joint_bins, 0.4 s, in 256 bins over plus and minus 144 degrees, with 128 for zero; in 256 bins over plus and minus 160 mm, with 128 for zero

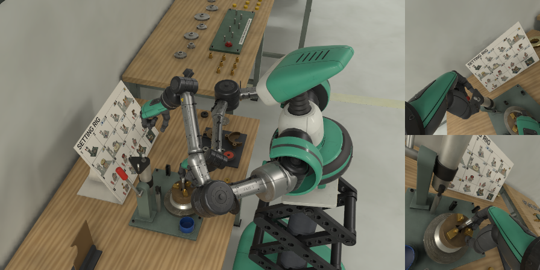R joints 97 -12 -93 90 55 -113 127, 414 153 107, 5 -1 -100, 86 -51 4, 22, tips 15 29 124, 23 65 125, 7 66 125, -10 43 56, -22 42 50. L joints 113 52 -60 107 78 -103 48, 507 200 391, 0 0 -100, -100 1 0, 15, tips 15 -26 124, 15 -68 125, 6 -43 74, -10 -40 66, -21 -38 60. Torso joints 183. Base. Camera 88 1183 1321, 19 -71 -67, -96 -27 1

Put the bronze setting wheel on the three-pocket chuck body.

131 128 129 128 131 127 128 63 128 128 128 128 129 128 128 128 128 128 126 132 128 127 131 128 128 128 128 128 128 128 40 128 128 128 128 128 128 128 128 128 128 128 128 128 128 128 127 128 128 128
